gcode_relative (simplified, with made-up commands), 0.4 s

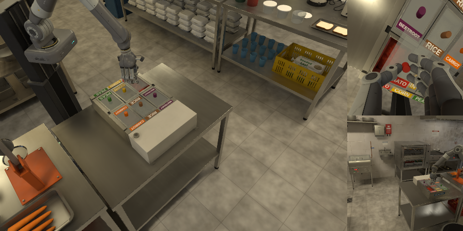R 599 -37 992, 9 -11 -99, -9 -99 10, 17, tips 0 -19 175, 30 16 177, 0 22 178, -30 16 177. Base. Camera 1140 -1083 1929, -18 63 -75, 97 22 -5

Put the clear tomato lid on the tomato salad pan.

G91 G1 X0.0 Y38.3 Z-23.2 A-0.1 B0.0 C0.2 S2.1
